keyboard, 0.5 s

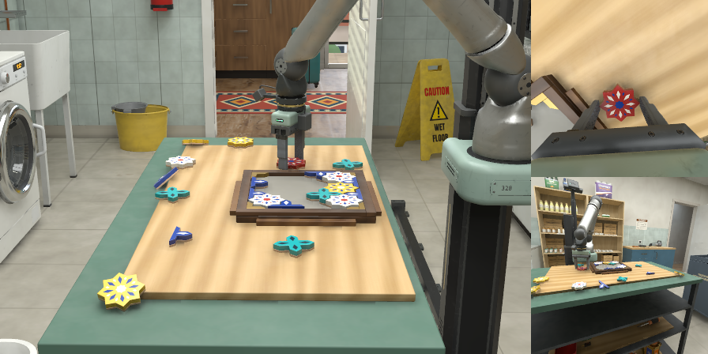R 57 491 1637, 1 100 0, 48 -1 88, 72. Camera 529, 0 31 95, 100 1 0

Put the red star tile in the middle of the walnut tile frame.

> d7 r30 s70 e6 x10
